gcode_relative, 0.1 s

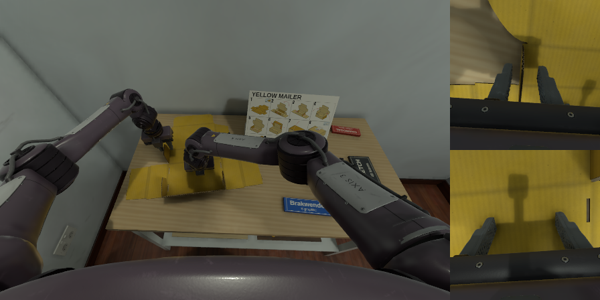R 530 103 17, 34 4 -94, 12 -99 0, 80. L 607 260 63, 11 -7 -99, 13 -99 8, 33. Base. Head 0 54. Camera 125 1 719, 58 0 -81, 0 -100 0

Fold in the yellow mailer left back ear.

T1 G91 G1 X0.0 Y0.0 Z0.0 A0.0 B0.0 C0.0 S80.0
T2 G91 G1 X2.1 Y0.2 Z-4.9 A1.2 B1.9 C-0.2 S28.3
